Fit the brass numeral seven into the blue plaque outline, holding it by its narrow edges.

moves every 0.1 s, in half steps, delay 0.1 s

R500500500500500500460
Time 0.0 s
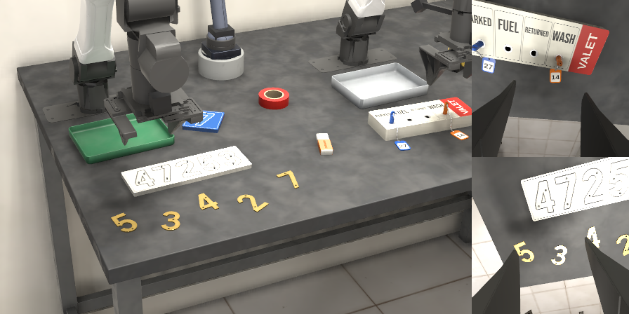C532 R468659523500600502592499539075 L603661582498600501592501540075

R515502501496504500460
R539502501489512499460
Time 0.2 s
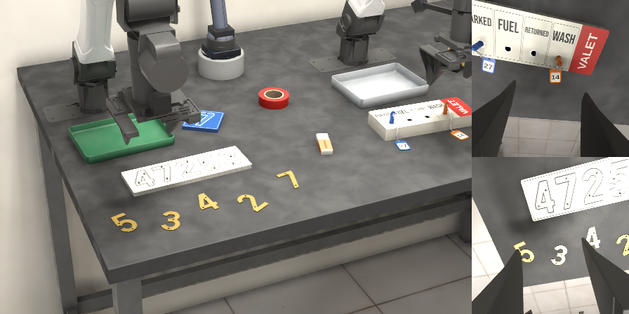C532 R469659523500600502592499539057 L603661582498600501592501540075

R576512503483520498478
R616524503481524498500
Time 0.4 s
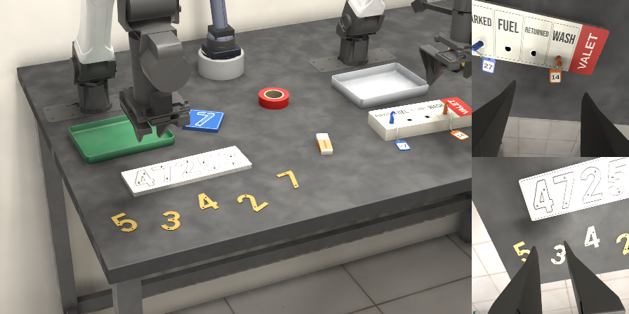C532 R470660523500600501593499538024 L603661582498600501592501540075

R644530505479524497500
R658532507478526496500
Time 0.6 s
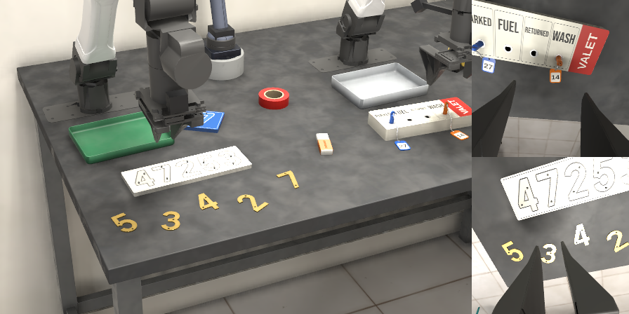C532 R478661525501600497594500535024 L603661582498600501592501540075

R661536506478528496500
R660536504476528495500
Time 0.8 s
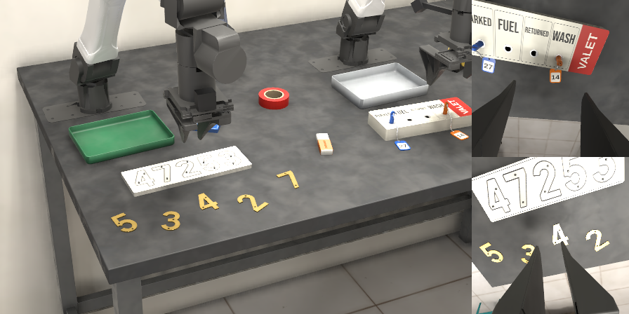C532 R490663527501600493595501532024 L603661582498600501592501540075

R659536505475528492500
R658542505473528491500
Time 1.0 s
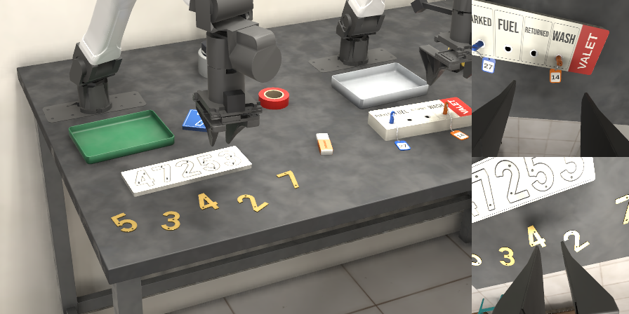C532 R498665528502599490596501530024 L603661582498600501592501540075

R649550505475524492500
R636560503477522493500
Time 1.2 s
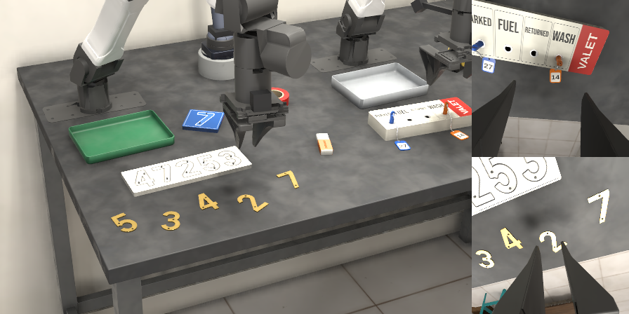C532 R512667530504599483597501525024 L603661582498600501592501540075

R609568504
R577576506487516498500
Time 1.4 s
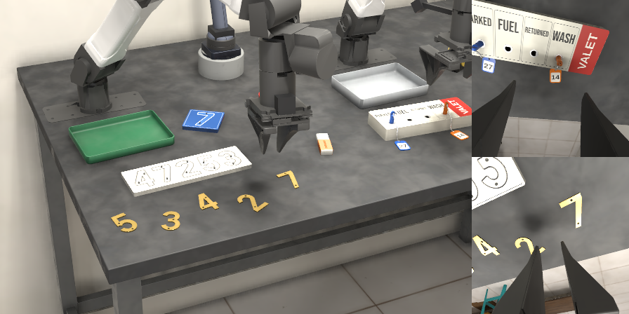C532 R522671532504598479598500522024 L603661582498600501592501540075

R548570507492512503500
R527558504494508504500
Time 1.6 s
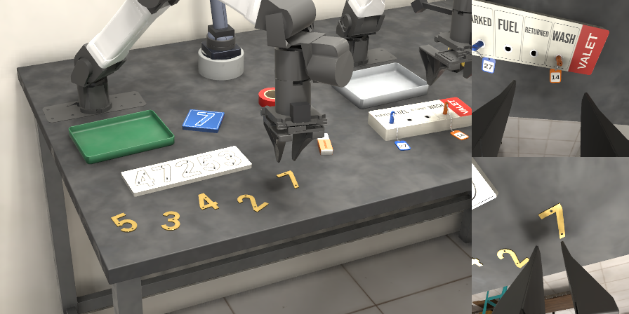C532 R527676533504597477598501520024 L603661582498600501592501540075

R513542502
R504532500
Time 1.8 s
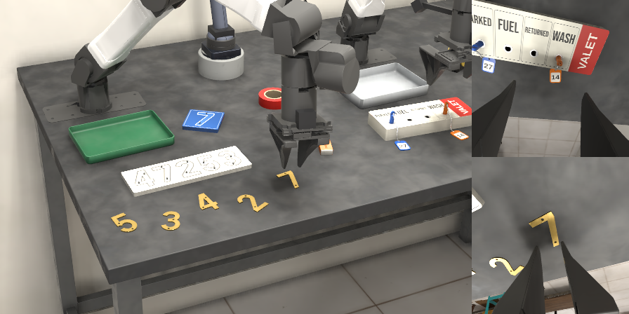C532 R530679534504597476598501518024 L603661582498600501592501540075

hold
hold
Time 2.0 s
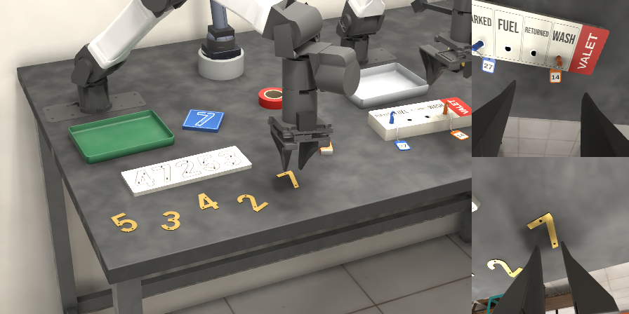C532 R530680534503597475598501518024 L603661582498600501592501540075

R504518502
R510504498493502497500
R517490497489504490500
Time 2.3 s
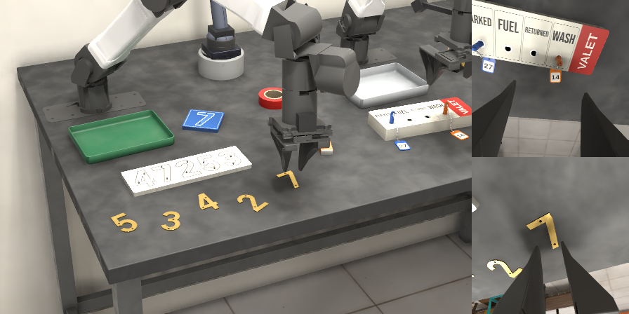C532 R530680533503597475599501517024 L603661582498600501592501540075

R517490497488504488500
R515492501
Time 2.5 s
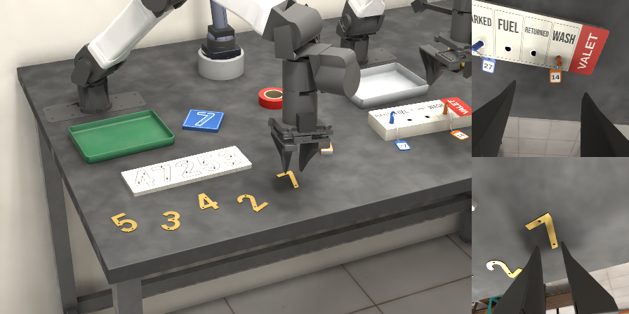C532 R530681533504597474599501517024 L603661582498600501592501540075

R511506501491504491500
R509524500495502497500
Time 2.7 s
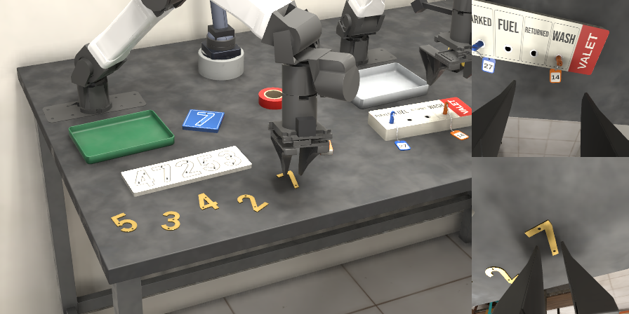C532 R530683534504596474599501516024 L603661582498600501592501540075

R504532500497502501500
R501530503498502504500
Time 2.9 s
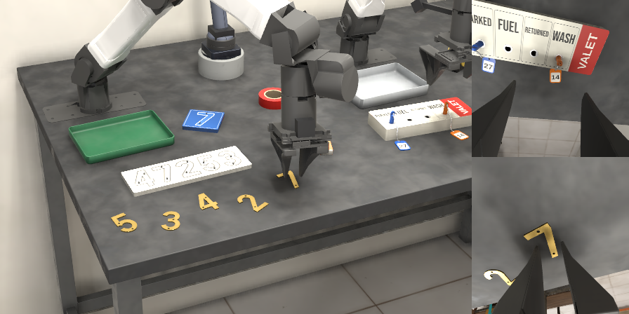C532 R530684534505596473599500516024 L603661582498600501592501540075

R499530502500502504500
R496534505
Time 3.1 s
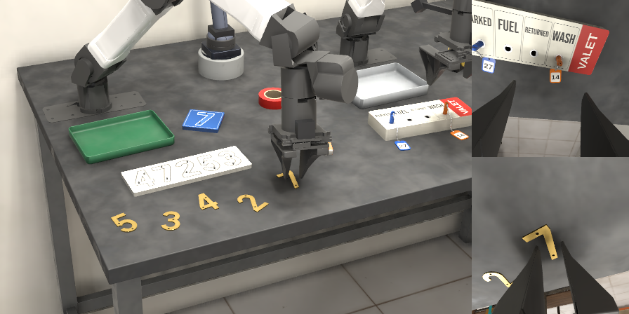C532 R531684534505596473599499516024 L603661582498600501592501540075

R495532506
R495532506501500507475
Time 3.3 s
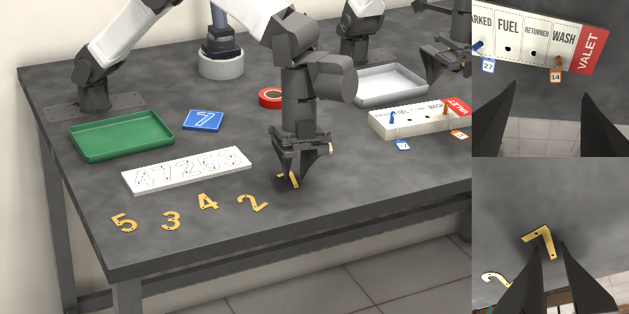C532 R531684534505596472599499515024 L603661582498600501592501540075

hold
hold
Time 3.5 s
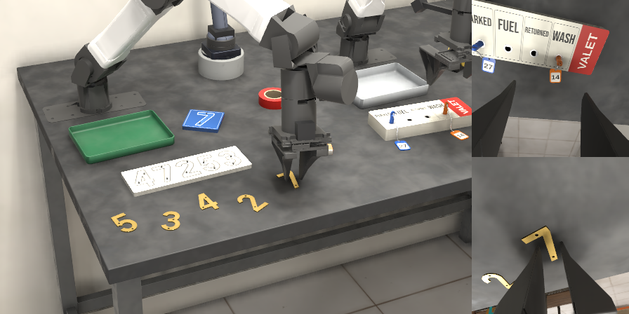C532 R531685534505596472599499515011 L603661582498600501592501540075

hold
R496508505500500504500
R497472505498500499500
R497446505496500498500
R497428505
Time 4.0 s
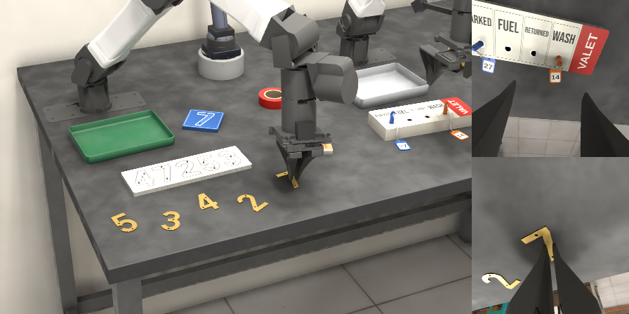C532 R531685534505596472599500515006 L603661582498600501592501540075

R500418504
R510416498493500492500
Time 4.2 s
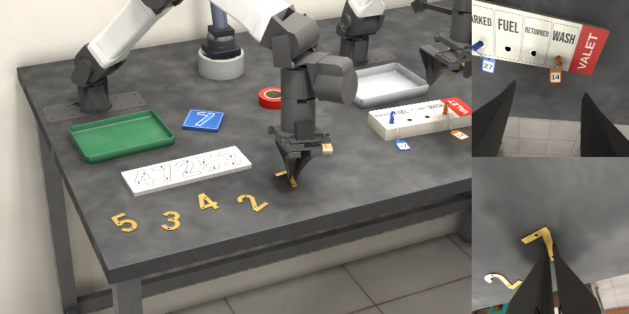C532 R530684534503596473599501515006 L603661582498600501592501540075

R511428496
hold
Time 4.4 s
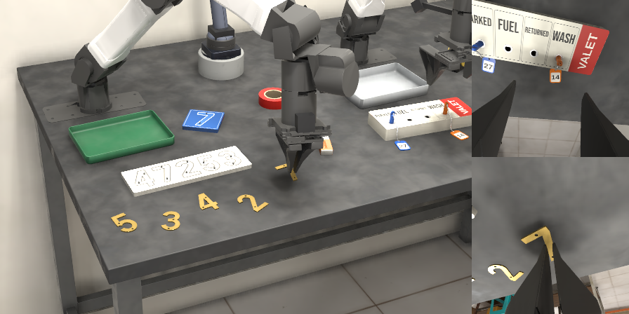C532 R530681534504596473599501515006 L603661582498600501592501540075

hold
hold
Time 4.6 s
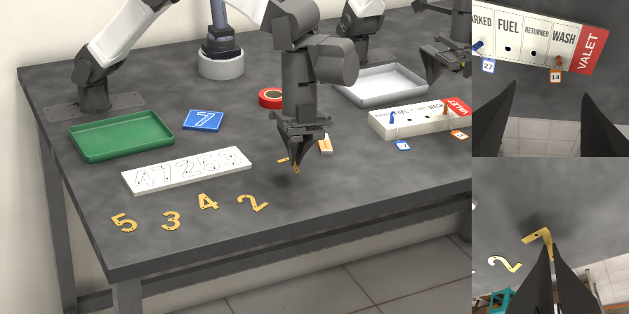C532 R531677534506596472599499515006 L603661582498600501592501540075

hold
R490464515496512498500
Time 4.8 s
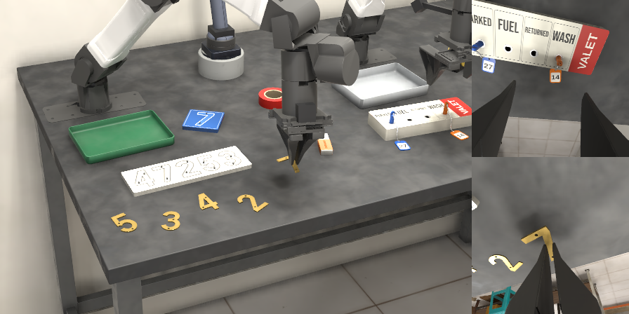C532 R530677534505596472599499515006 L603661582498600501592501540075

R474456532498524499500
R453444557498538499500
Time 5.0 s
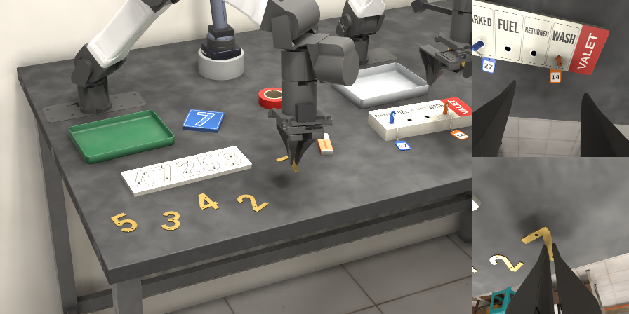C532 R530677534505596472599499515006 L603661582498600501592501540075

R430438582499546497500
R414444601499554497500
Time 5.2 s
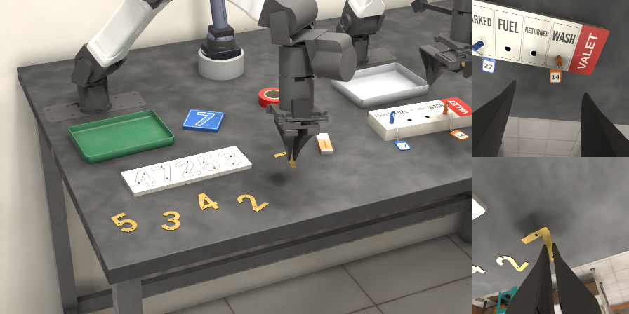C532 R529675535504596472599499511006 L603661582498600501592501540075

R407456611497558496500
R403474613497560496500
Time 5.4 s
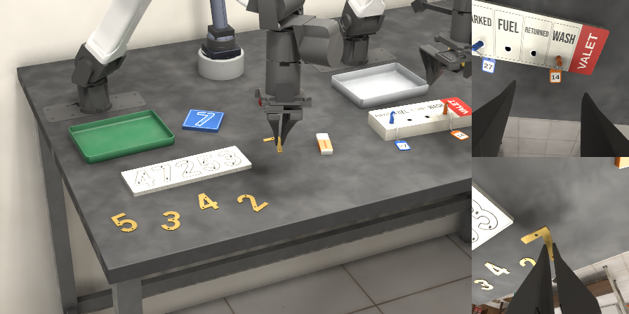C532 R524672541501596472600499502006 L603661582498600501592501540075

R403490615499560497500
R403504613499560497500
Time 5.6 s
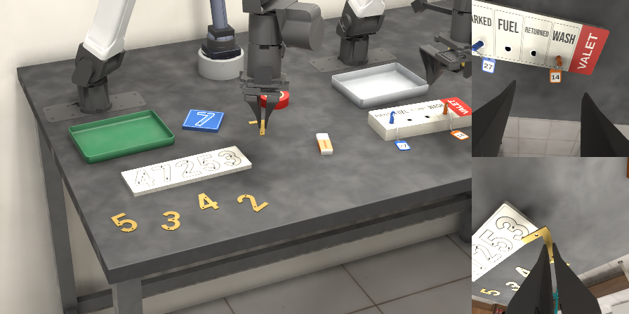C532 R515668552498596473599498487006 L603661582498600501592501540075

R408516609499560497500
R422526602500554496500
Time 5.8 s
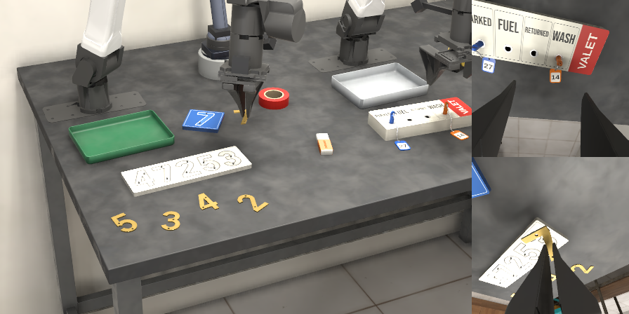C532 R508668561495596474597499475006 L603661582498600501592501540075

R439536590502548492500
R452540572502540492500
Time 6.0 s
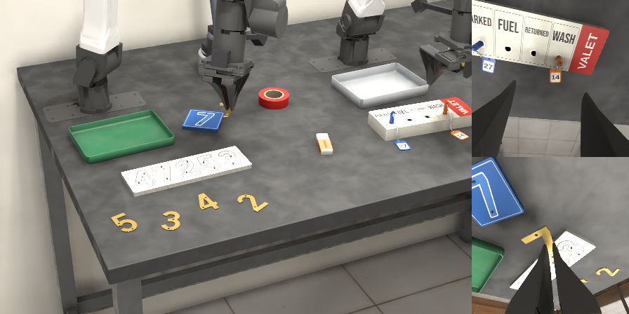C532 R501670570492597475594499465006 L603661582498600501592501540075

R464540556502532492500
R477532538502524492500
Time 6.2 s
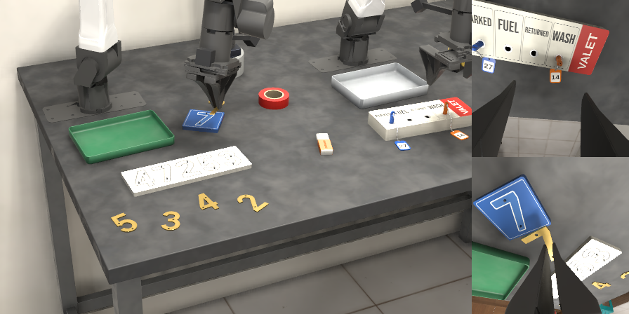C532 R495673577489597477590500457006 L603661582498600501592501540075

R488524525501516494500
R497514516
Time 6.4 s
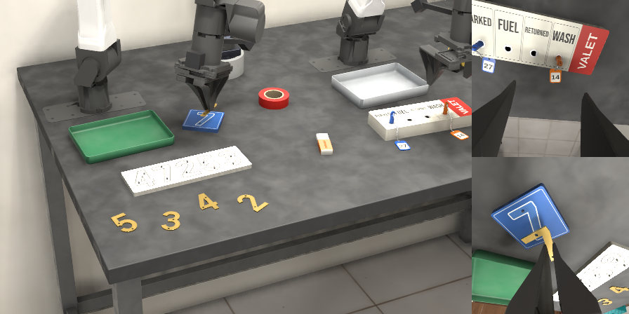C532 R492676580487597478588501452006 L603661582498600501592501540075

hold
hold
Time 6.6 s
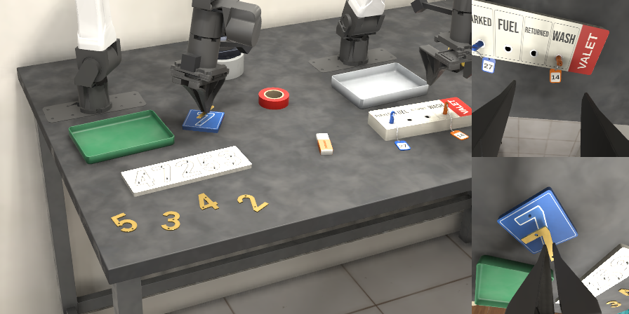C532 R491678581486597479586501449006 L603661582498600501592501540075

hold
R509502504494504488500
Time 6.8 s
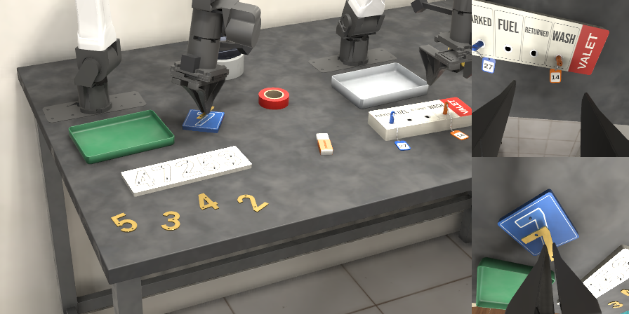C532 R491678581487597479586501448006 L603661582498600501592501540075

R509506504491506487500
R505510507490506489500
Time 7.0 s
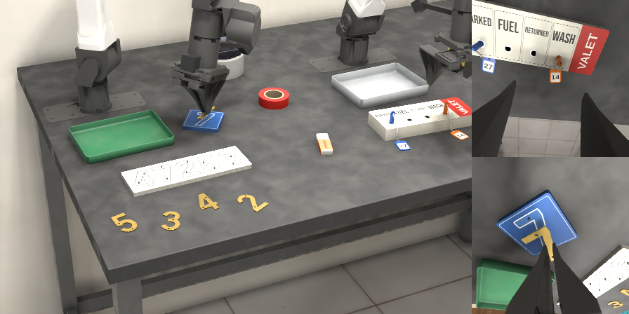C532 R491678581487597479585500448006 L603661582498600501592501540075

R501512507491504491500
hold
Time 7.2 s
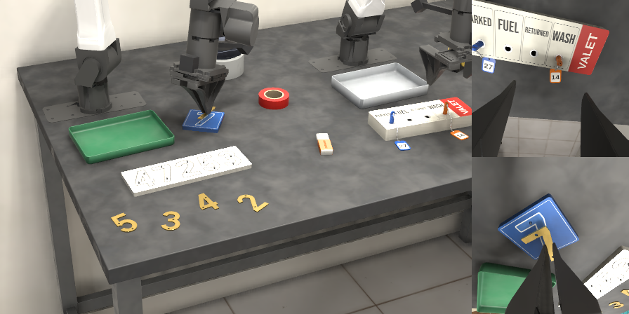C532 R491679582489597477585497447006 L603661582498600501592501540075

R502504501
hold
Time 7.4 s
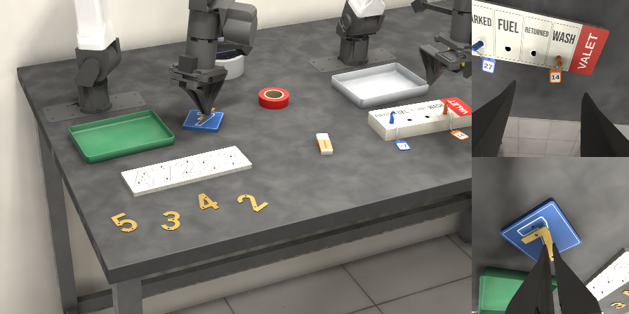C532 R491680583490597476585496447006 L603661582498600501592501540075

hold
R501500503499500497500
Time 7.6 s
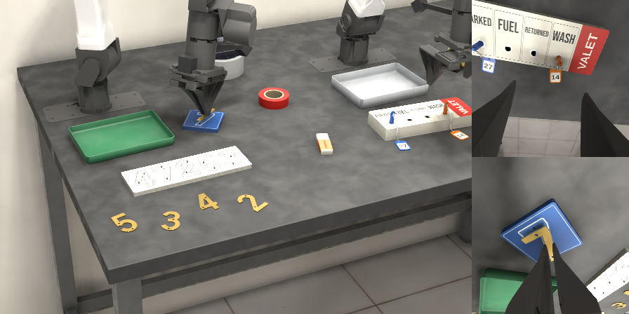C532 R491680583490597476584495447006 L603661582498600501592501540075

R499502506504500500500
R498504508
R498506508505500503500
R495512506504498506500
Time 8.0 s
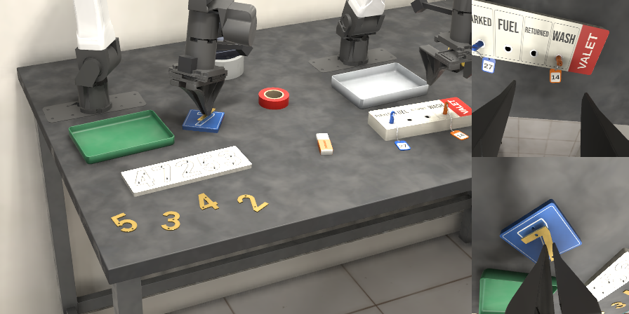C532 R491680583491597476584495447006 L603661582498600501592501540075

R491518505502498510500
R489524504503498512500
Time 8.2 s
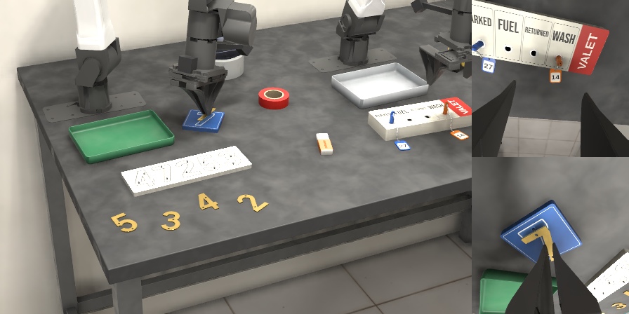C532 R491680584490597477584496447006 L603661582498600501592501540075

R489524504503500512500
hold
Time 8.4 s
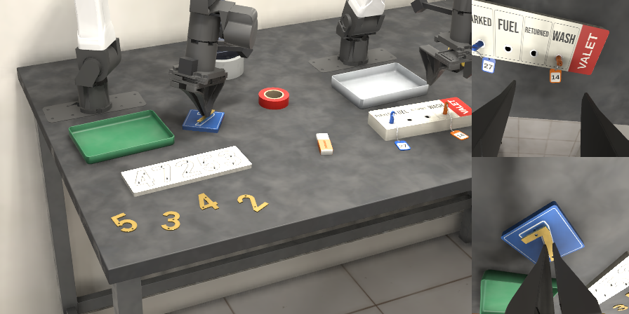C532 R491682584488597477585498447006 L603661582498600501592501540075

R494512504
hold
